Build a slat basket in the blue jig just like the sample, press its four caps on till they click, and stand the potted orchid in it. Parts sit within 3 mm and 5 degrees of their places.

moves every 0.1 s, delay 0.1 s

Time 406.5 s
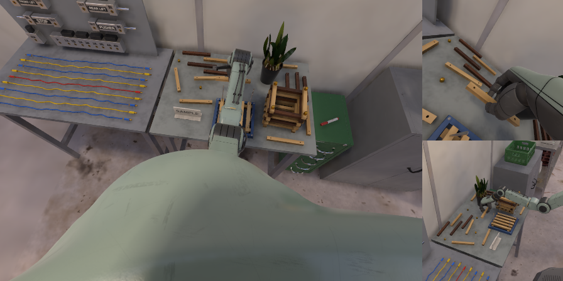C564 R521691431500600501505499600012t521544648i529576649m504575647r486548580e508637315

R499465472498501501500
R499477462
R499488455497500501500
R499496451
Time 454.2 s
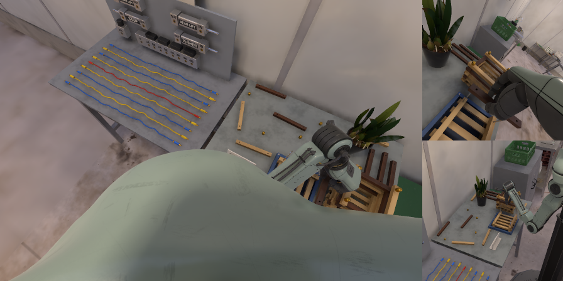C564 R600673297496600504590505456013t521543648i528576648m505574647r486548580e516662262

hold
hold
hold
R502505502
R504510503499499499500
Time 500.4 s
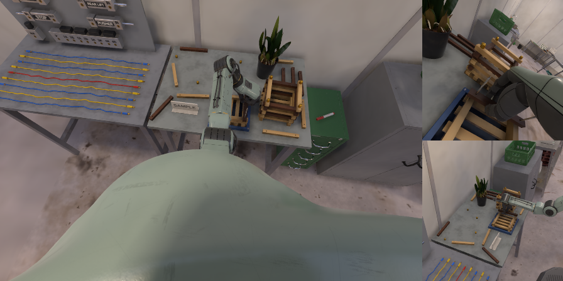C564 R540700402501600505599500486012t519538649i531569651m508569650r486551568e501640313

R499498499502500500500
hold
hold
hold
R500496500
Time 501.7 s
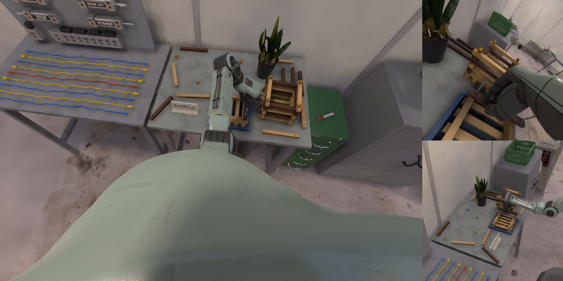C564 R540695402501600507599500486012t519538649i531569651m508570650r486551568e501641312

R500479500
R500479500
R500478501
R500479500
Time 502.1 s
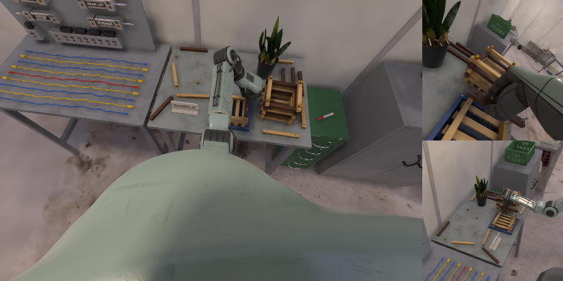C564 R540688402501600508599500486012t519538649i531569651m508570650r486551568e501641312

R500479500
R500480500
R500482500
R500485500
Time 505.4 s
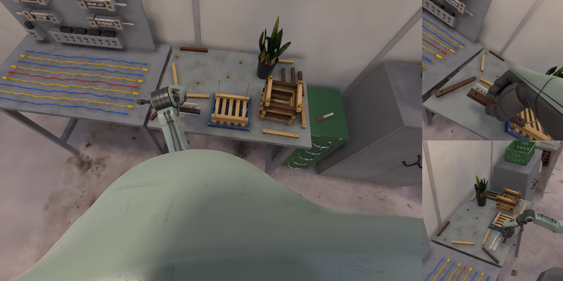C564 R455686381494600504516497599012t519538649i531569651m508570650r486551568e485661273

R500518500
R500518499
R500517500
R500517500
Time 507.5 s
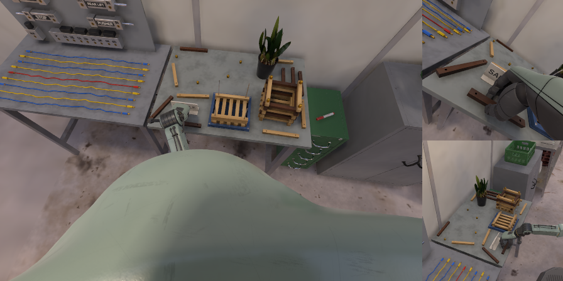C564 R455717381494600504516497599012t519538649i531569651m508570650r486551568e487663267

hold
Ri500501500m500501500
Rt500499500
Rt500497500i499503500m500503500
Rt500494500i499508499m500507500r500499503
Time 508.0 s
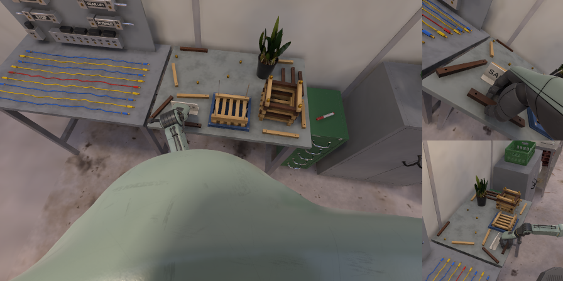C564 R455717381494600504516497599016t519536649i531571652m508572650r486551568e487663267

Rt500490499i500513499m500510499r500498507
Rt500488499m500510500r500497508
Rt500489499i501506499m500506500r500498508
Rt500498500
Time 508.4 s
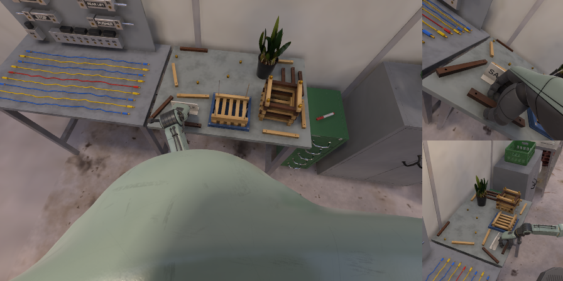C564 R455717381494600504516497599035t519527648i530583651m508581650r486549574e487663267

Rt500504501r500500503
Rt500506501r500500502
hold
Rt500503500
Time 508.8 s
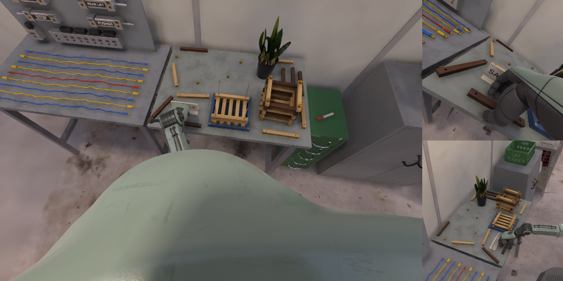C564 R455717381494600504516497599039t519526649i531584650m508584650r486548579e487663267

R500498500t500503499
R500486500
R500471500t500501500
R500458500t500499500
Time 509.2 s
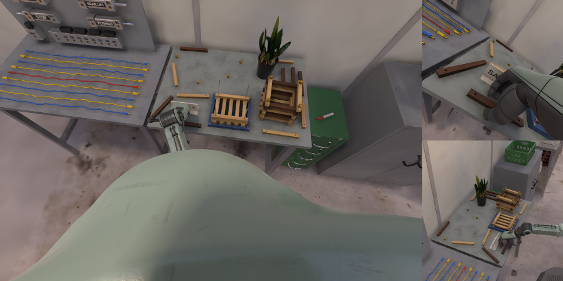C564 R455714381494600504516497599035t519530648i531584650m508584650r486548580e487663267

R501450500500500500500
R505447500
R511449500
R523456500499500499500
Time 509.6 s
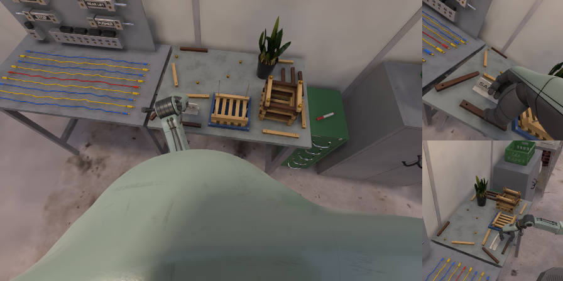C564 R456694381494600505516496599036t519529648i531584650m508584650r486548580e487662270

R536465500498499499500
R546475500498499498500
R551485500
R552491500499499498500
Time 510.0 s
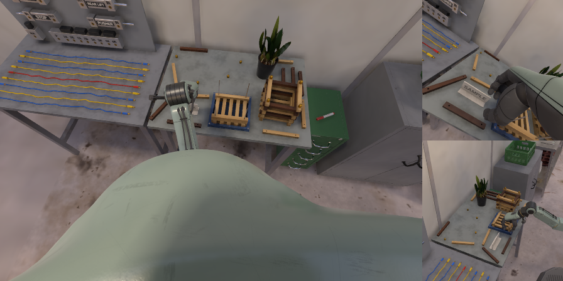C564 R470678381495600504515497599036t519529648i531584650m508584650r486548580e489661273

R553493499498499498500
R553492499
R553493500499500498500
R550499500499499497500
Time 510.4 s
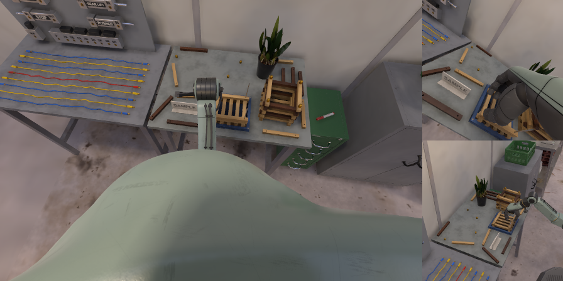C564 R494674381497600502514499599036t519529648i531584650m508584650r486548580e495661275

R546507500
R535517499499500499500
R523527499499500499500
R512532500
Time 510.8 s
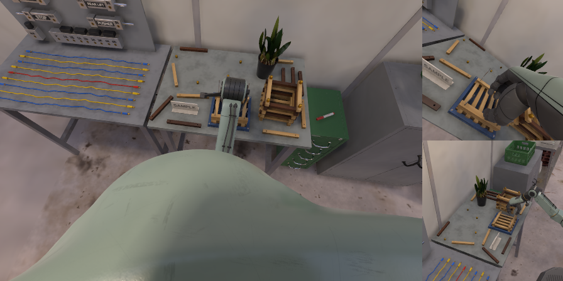C564 R512676381499600501513499599036t519529648i531584650m508584650r486548580e501661276

R504533500
R500528499
R499519499
R499509500
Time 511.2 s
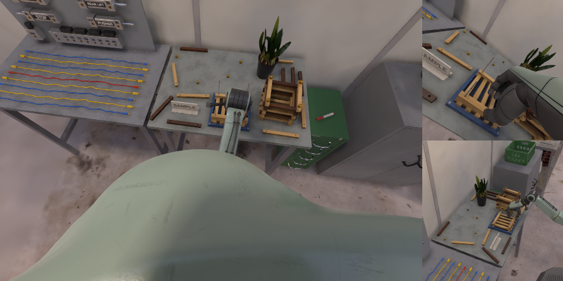C564 R517691380499600500513500599036t519529648i531584650m508584650r486548580e501662271

R500503500
hold
hold
hold
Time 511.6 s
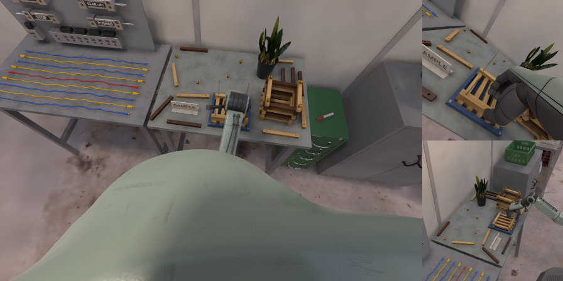C564 R517693380500600500513500599036t519529648i531584650m508584650r486548580e500662270

R499510500
R499521500
R500524500
R500519500
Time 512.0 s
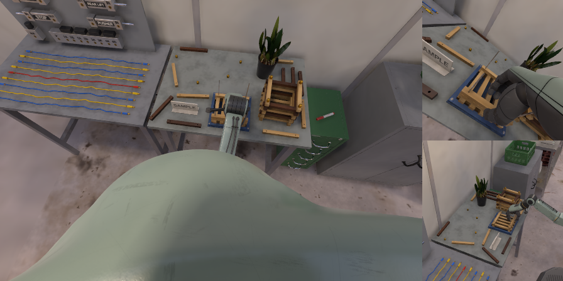C564 R517699381500600500513500599036t519529648i531584650m508584650r486548580e500663269

R500511500
R500504500
hold
hold
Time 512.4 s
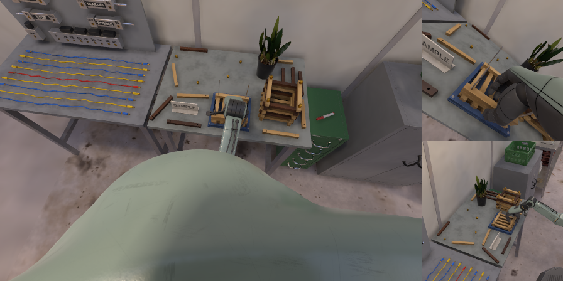C564 R517703381500600500513500599036t519529648i531584650m508584650r486548580e500663268

Rt500503500i500497500m500496500
Rt500504500i500496500m500494500
Rt500504500i500496500
Rt500504500i500496500m500494499
Rt500503500i500496500m500494500
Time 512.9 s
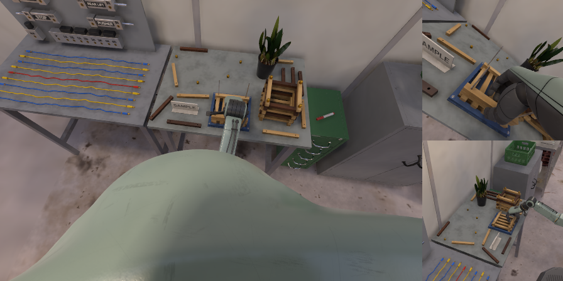C564 R517703381500600500513500599028t520532648i531580650m508579650r486548580e500663268

Rt500503500i500496500m500495500
Rt500503500i500496500m500495500
Rt500504500i500496500m500495500
Rt500504500i500495500m500499500
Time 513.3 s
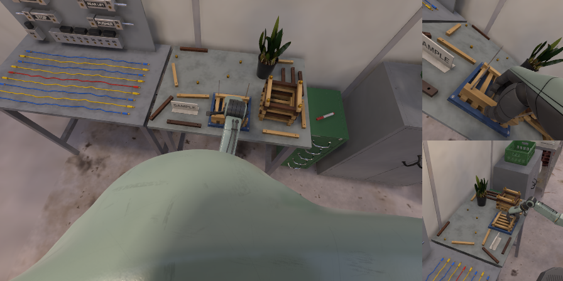C564 R517703381500600500513500599020t520536648i531576650m508573650r486548580e500663268

Rt500504500i500495500
Rt500499500i500495500
Rt500504499i499498500m500496499
Rt501514496i498494498m500491497r500501497
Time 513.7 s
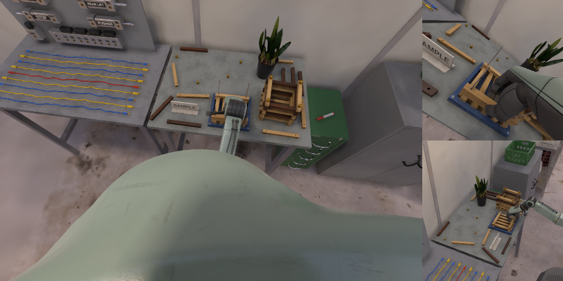C564 R517703381500600500513500599016t520537649i531572650m508573650r486548580e500663268

Rt502524492i498491496m499488495r500500496
Rt503526491i498489495m499488494
Rt503526491i498488495m499487494r500500497
Ri498488496r500500497
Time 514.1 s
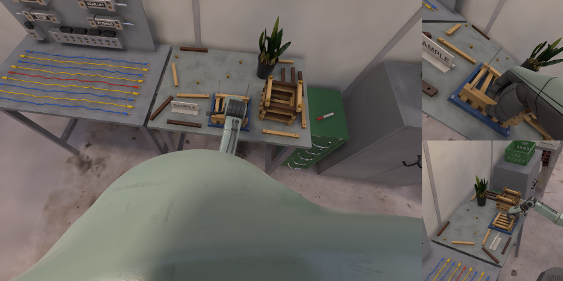C564 R517703381500600500513500599012t520539648i530571650m508571650r486548576e500663268

Rr500500497
Rr500501497
R500498500r500501497
R500495500
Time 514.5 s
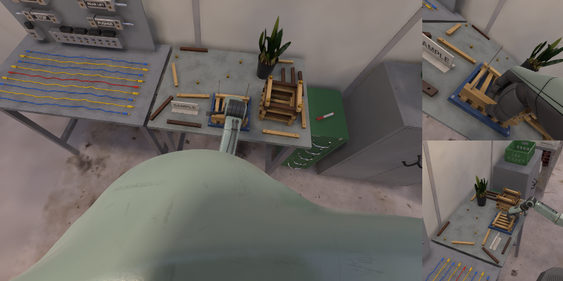C564 R517703381500600500513500599012t520539648i530571650m509570650r486549573e500663268

R500493500r500501497
R500493500
R500495500
Rr500501498
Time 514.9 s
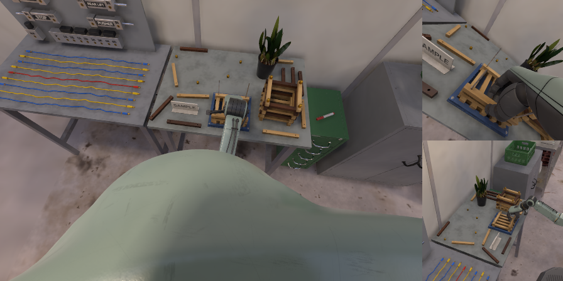C564 R517701381500600500513500599012t520539648i530571650m509571650r486550570e500663268

R500499500
hold
hold
hold
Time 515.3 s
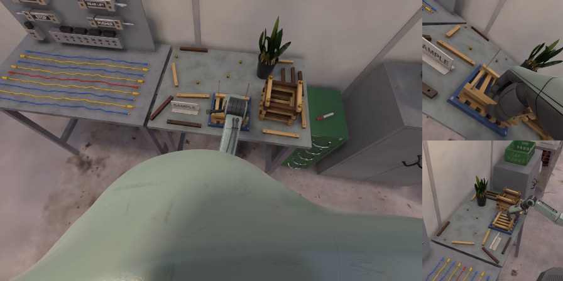C564 R517700381500600500513500599012t520539648i530571650m509571650r486551567e500663268

R500492500
R500485500
R500482500
R500482500
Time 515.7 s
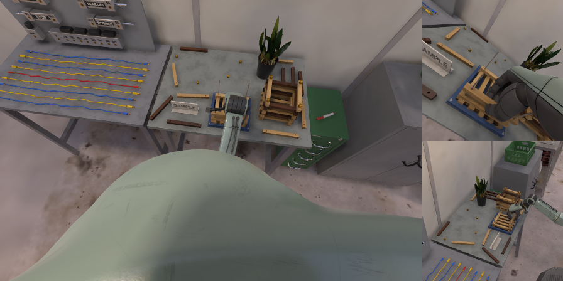C564 R517696381500600500513500599012t520539648i530571650m509571650r486551567e500663269

R500481500
R500482500
R500483500
R500482500
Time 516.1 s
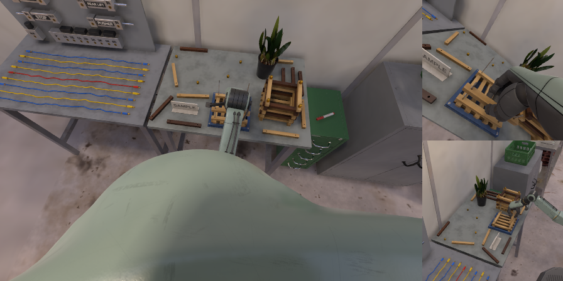C564 R517689381500600500513500599012t520539648i530571650m509571650r486551567e501662271

R500482500
R500482500
R500482500
R500483500
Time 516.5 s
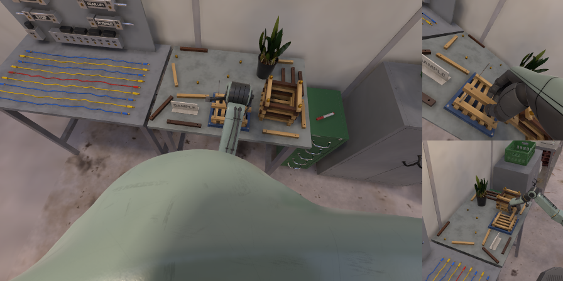C564 R517680381500600500513500599012t520539648i530571650m509571650r486551567e501661274

R500484500
R500487500
R500492500
hold
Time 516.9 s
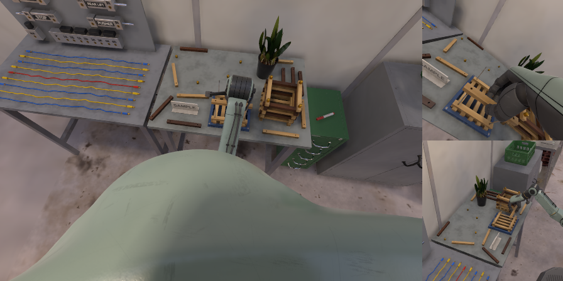C564 R517674381500600500513500599012t520539648i530571650m509570650r486551567e502660277

hold
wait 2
R503501491
R507504482
R511514472
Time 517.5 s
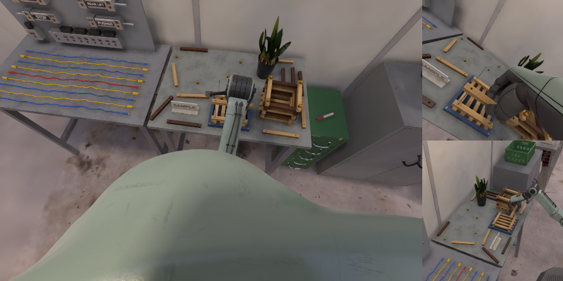C564 R517674380500600500513500599012t520539648i530571650m509571650r486551567e502660276

R514524465
R517530465
R521531469
R527532478
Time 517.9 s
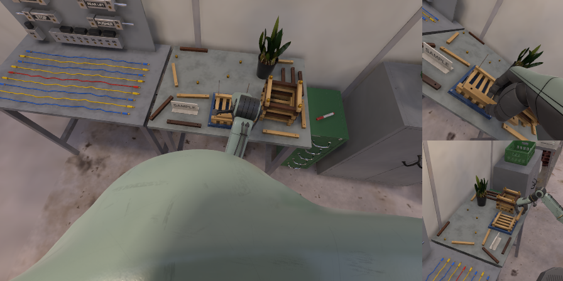C564 R522681367500600500513500599012t520539648i530571650m509570650r486551567e500664262

R532533488500500500500
R536532497
R538530504501499499500
R535526508
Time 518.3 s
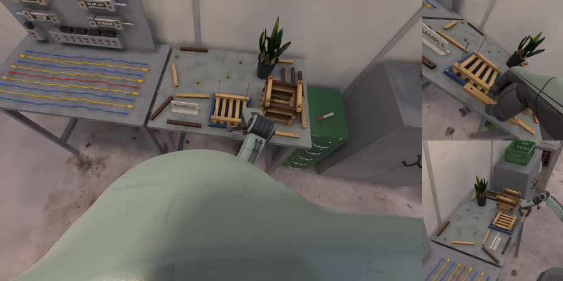C564 R535695359499600500512500599012t520539648i530571650m509570650r486551567e500665256

R530523507
R521520505
R512518503
R505515502
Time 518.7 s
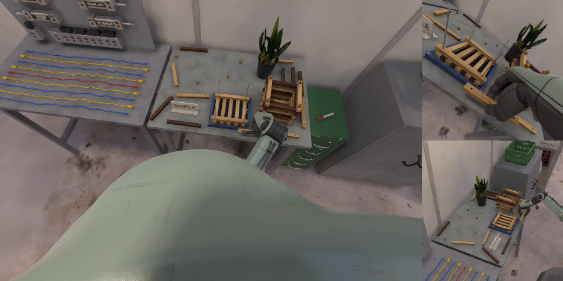C564 R550708362499600501511499599012t520539648i530571650m509570650r486551567e505664260

R502514501
R500514501500500500500
R500512500
R500507500
